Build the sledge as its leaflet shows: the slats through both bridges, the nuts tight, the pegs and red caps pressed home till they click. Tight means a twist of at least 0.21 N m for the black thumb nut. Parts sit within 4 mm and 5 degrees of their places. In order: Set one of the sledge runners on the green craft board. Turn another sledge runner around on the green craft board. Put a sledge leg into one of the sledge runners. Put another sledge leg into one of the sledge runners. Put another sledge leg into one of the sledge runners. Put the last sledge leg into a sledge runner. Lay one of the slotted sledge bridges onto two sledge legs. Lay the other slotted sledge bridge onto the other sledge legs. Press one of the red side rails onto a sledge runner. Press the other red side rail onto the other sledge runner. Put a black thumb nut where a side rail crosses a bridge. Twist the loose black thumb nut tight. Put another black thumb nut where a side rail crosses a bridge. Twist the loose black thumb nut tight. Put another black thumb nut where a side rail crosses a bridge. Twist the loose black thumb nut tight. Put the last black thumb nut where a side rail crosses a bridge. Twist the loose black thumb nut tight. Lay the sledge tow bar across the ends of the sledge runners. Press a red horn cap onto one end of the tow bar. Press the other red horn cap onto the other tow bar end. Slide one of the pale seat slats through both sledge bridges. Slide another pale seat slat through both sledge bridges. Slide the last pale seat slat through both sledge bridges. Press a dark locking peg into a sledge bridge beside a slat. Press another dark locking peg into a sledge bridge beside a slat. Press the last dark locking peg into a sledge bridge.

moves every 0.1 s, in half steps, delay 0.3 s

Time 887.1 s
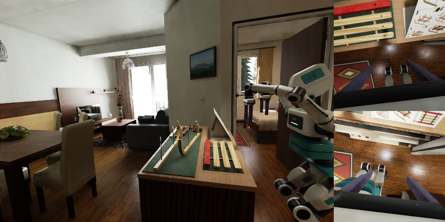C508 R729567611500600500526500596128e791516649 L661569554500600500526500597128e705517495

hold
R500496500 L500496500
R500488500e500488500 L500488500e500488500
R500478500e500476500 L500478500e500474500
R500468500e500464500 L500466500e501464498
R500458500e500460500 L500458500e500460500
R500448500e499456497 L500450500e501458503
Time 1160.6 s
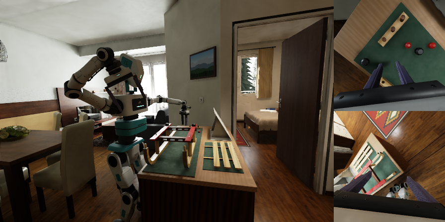C508 R456516448538591518417542463128e371493463 L549608701499600500561500420049e475526710

L504502506
hold
hold
B500500495
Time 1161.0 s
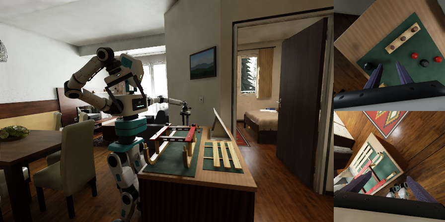C508 R456516448537591518417542463128e371493463 L552611708500600500569500428049e479527708

B500500481
R498500499 L501500498 B500500463
L501498496 B500500449
L501498496 B500500445
R498500499 B500500451
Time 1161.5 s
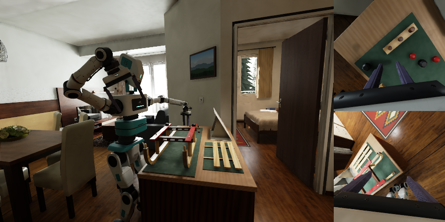C508 R452516447538591517416541465128e368492464 L555611705500600500567500426049e482527706

B500500464
L499502502 B500500482
R502500501 L499502504
R504500501
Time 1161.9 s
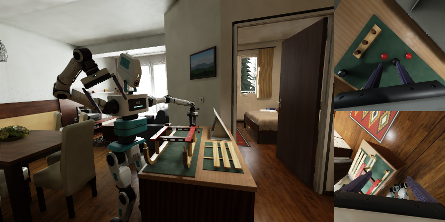C508 R429517441540591511412542479128e349493472 L572610679500600500555500416049e500527693

L499500502
hold
hold
hold
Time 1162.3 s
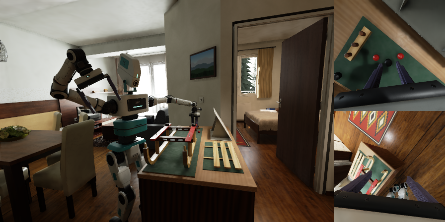C508 R425517441541591510411542481128e346493474 L574611675500600500552500415049e503527691

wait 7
L495520503500498500500
L492540504500496500500
L495548503
L500546500
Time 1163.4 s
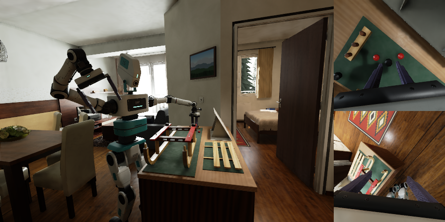C508 R425517441540591510411542481128e346493474 L574611675500600500552500415049e502527691

L499528502
L500508500
hold
L500500500500500500460
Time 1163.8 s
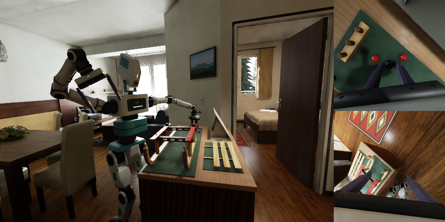C508 R425517441540591510411542481128e346493474 L573620675500600500554500416049e504528690

L500500500500500500460
L500500500500500500460
L500500500500500500460
L500500500500500500490
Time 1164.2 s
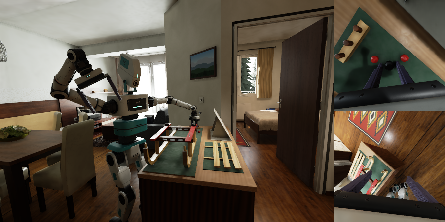C508 R425517441540591510411542481128e346493474 L573621675500600500554500416043e504528689

L500500500500500500490
L500500500500500500490
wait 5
L492478487500494500500
L480456471500488500500
L465450447500478500500
L450454425500470500500
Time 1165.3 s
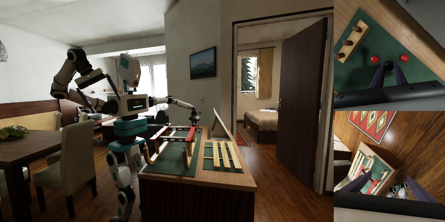C508 R425517441540591510411542481128e346493474 L573621676500600500554500416030e504528689

L445456415499466502500
L443458415499464502500
L443458415499464502500
L443458415497462501500
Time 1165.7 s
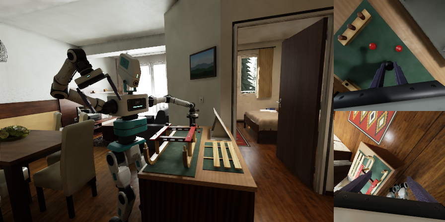C508 R425517441540591510411542481128e346493474 L566611664501600500566500425030e498526694

L444460413497462501500
L444460413499464504500
L444458413499464504500
L444458413499464502500
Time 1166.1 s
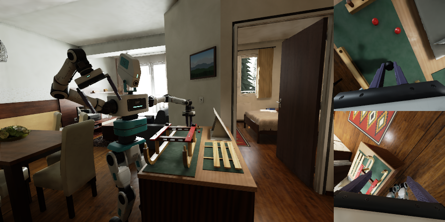C508 R425517441540591510411542481128e346493474 L552601643501600500586499450030e497525694

L444460413499464502500
L443460415499464502500
L443458415499464502500
Re500500500 L445458415497464501500e554496444
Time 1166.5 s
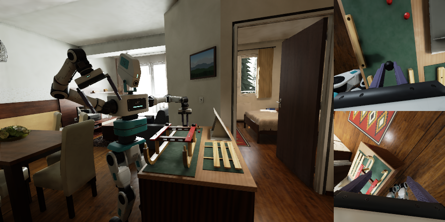C508 R425517441540591510411541481128e346493474 L541592626500600500596500472030e502526691

L446460413498464499500
L444462413500462500500
L442472412499462502500
L443478410499462502500
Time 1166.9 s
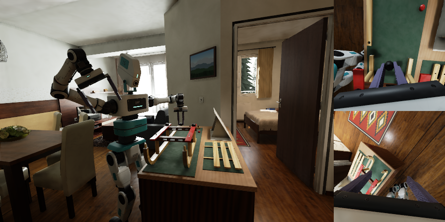C508 R425517441540591510411541481128e346493474 L529583607500600500600500499030e513527680

L443486410499462502500e544486396
L443490410497462501500e533478397
L441492410498460499500e526480393
L441492410498460499500
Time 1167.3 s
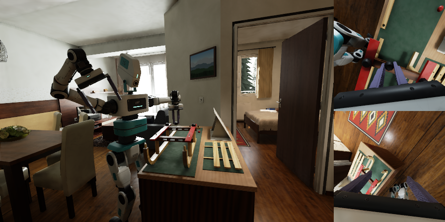C508 R425517441540591510411541481128e346493474 L516576588500600500596500527030e526525660

L443490410497462501500
L443490410497462501500
L441492410498462499500
L441492410498462499500
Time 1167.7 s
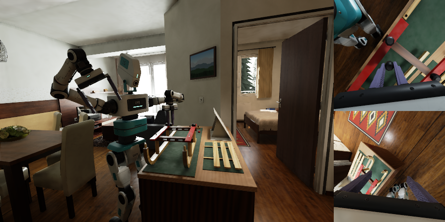C508 R425517441540591510411541481128e346492474 L503574568501600500584499554030e532521635

L443490410498462499500
L443490410499462502500
L443492410497462501500
L445492415498464499500
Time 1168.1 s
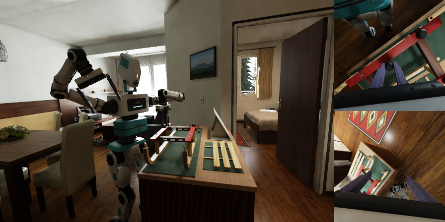C508 R425517441540591510411541481128e346492474 L490572548501600500565499576030e530517610

L457494436498472499500
L474498458498482499500
L488500477497490501500
L495500490497496501500
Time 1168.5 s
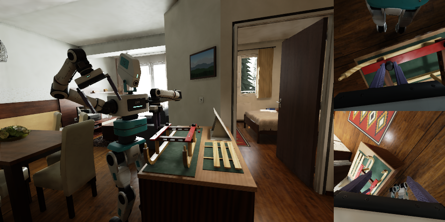C508 R425517441540591510411541481128e346492474 L477570528500600501541499591030e520513589

hold
hold
hold
hold
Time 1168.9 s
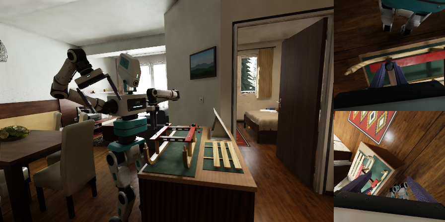C508 R425517441540591510411542481128e346492474 L473570522500600500532500595030e516512583

hold
L509508497
L519514493
L521518494
L516518497
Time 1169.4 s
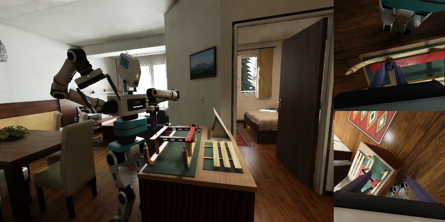C508 R425517441540591510411542481128e346493474 L474571522500600500532500595030e516513584

L509518499501500498500
L503516499
hold
L500502500
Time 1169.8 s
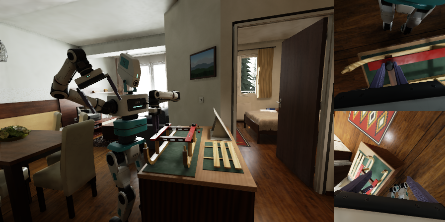C508 R425517441540591510411542481128e346493474 L477574521500600500532500595030e517514584

hold
L500500500
hold
L500504500
L500508500
L500510500
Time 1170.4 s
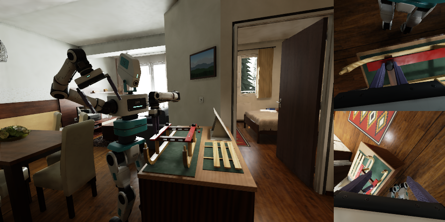C508 R425517441540591510411542481128e346493474 L477576521501600500532500595030e517515584

L500510500500504500500
L500506500500526500500
L502504501500552500500
L502504501502576501500
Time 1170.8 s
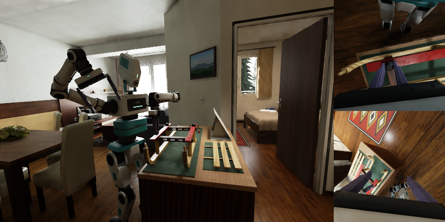C508 R425516441540591510411542481128e346493474 L477578521501600500533500594030e517516584

L502504501502594501500
L502504501500600500500
L502504501500602500500
L502504501502604501500
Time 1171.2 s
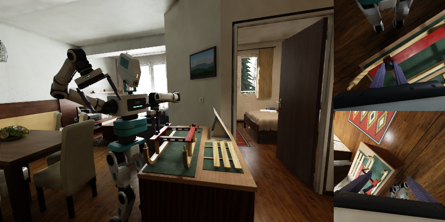C508 R425517441540591510411542481128e346493474 L477578521501600500570500571030e517517584

L502504501502604501500
L502504501502602501500
L502504501503602499500
L502504501503602499500
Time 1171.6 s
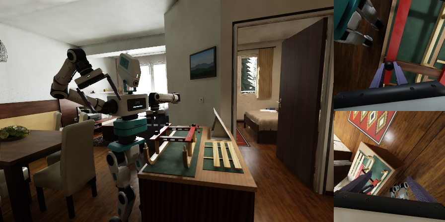C508 R425516441540591510411542481128e346493474 L477578521500600500600500501030e517519584

L502504501503602499500
L502504501501604498500
L502504501503604499500
L502504501503602499500
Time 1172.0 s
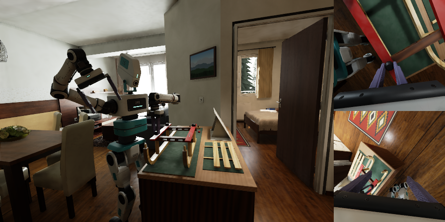C508 R425516441540591510411542481128e346493474 L477578521500600500573500431030e517520584

L502504501501602498500
L502504501501604498500
L502504501503604499500
L503504499503602499500
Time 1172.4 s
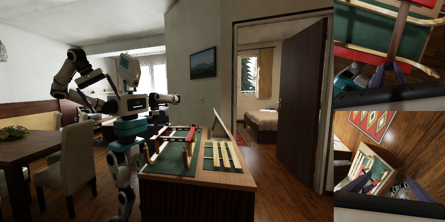C508 R425516441540591510411542481128e346493474 L477578521500600500504500400030e517521583

L503502499501602498500
L503502499501602498500
L503502499501602498500
L503502499501602498500
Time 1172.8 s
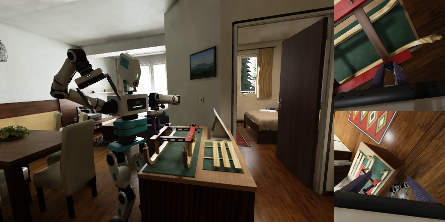C508 R425516441540591510411542481128e346493474 L477578521500600500432500426030e517522583

L503502499501600498500
L503502499501584498500
L503502499501564498500
L503502499501536498500
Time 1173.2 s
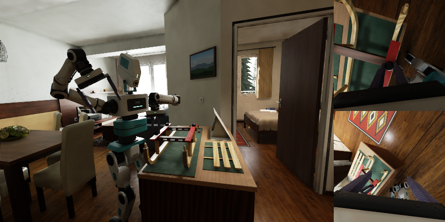C508 R425516441540591510411542481128e346493474 L477578521500600500400500505030e517523583

hold
hold
L500500500500500500500
hold
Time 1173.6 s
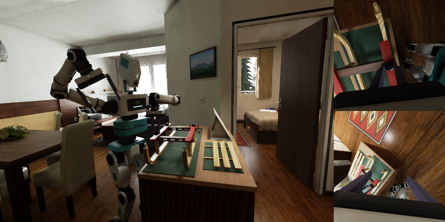C508 R425516441540591510411542481128e346493474 L477578521500600500406500534030e517523583

hold
hold
L500500500500500500511
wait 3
L500500500500498500500
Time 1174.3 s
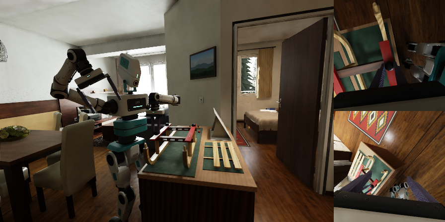C508 R425517441540591510411542481128e346493474 L477578521500600500406500535030e517523583

L502502501501476498500
L503502499501450498500
L501502498500424500500
L500500500498402499500
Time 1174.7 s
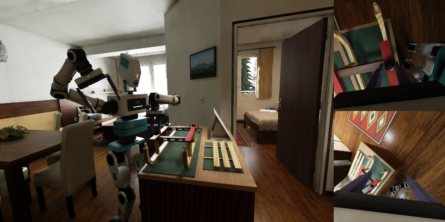C508 R425517441540591510411542481128e346493474 L477578521500600500405500532041e517523583

L499500502498394499500
L500500500500392500500
L500500500500392500500
L500500500500392500500
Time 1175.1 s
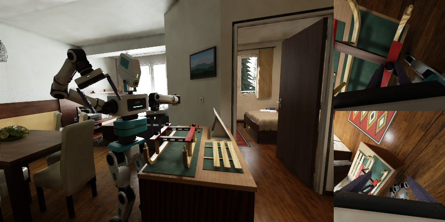C508 R425517441540591510411542481128e346493474 L477578521501600500405501470041e517523583

L500500500499390502500
L500500500497390501500
L500500500498392499500
L500500500500392500500
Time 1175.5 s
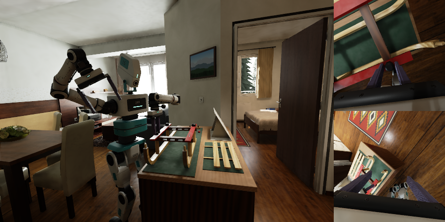C508 R425517441540591510411542481128e346493474 L477578521501600500468500405041e517521583

L500500500500392500500
L500500500500392500500
L500500500500392500500
L500500500500390500500
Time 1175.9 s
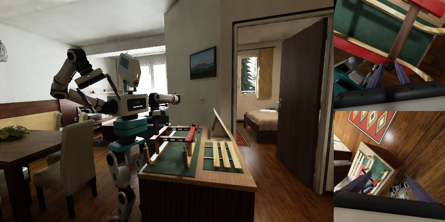C508 R425517441540591510411542481128e346493474 L477578521501600500539500408041e517521583

L500500500498390499500
L500500500498392499500
L500500500500392500500
L500500500500392500500
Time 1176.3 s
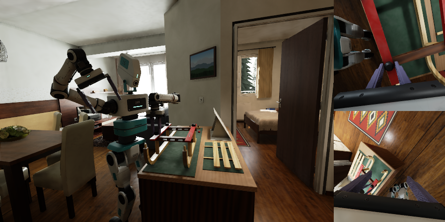C508 R425517441540591510411542481128e346493474 L477578521501600500594500467041e517519583

L500500500500392500500
L500500500500392500500
L500500500498390499500
L500500500498390499500
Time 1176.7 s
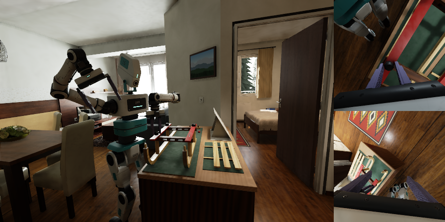C508 R425517441540591510411542481128e346493474 L477578521501600500583499556041e517517584

L500500500500392500500
L500500500500394500500
L500500500500406500500
L500500500500426500500
